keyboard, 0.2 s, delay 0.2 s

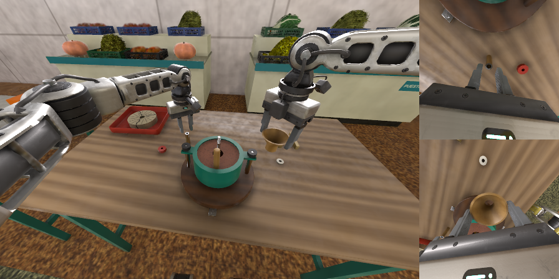R 190 257 310, 0 100 0, 52 0 -86, 76. L -97 349 468, 0 100 0, -89 0 -45, 29. Base. Head 3 41. Camera 440, 0 66 75, 100 0 0

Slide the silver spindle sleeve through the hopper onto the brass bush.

R> a40 r21 q2 x10
